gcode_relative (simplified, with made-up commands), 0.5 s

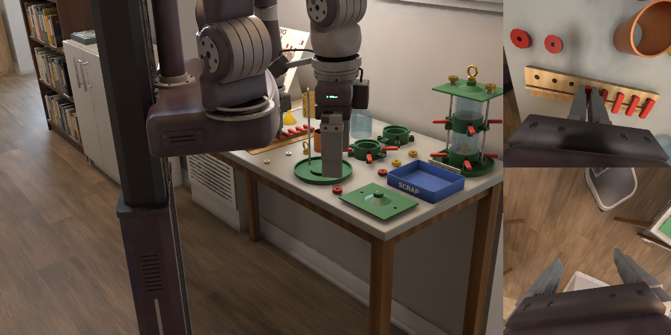R 190 -394 332, 0 0 -100, 34 94 0, 94. L 209 473 31, 0 0 -100, 88 47 0, 11. Base. Camera 0 -1175 686, 7 91 -42, 99 -10 -6

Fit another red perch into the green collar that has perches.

T2 G91 G1 X2.1 Y-0.4 Z33.1 A0.0 B0.0 C2.0 S0.0
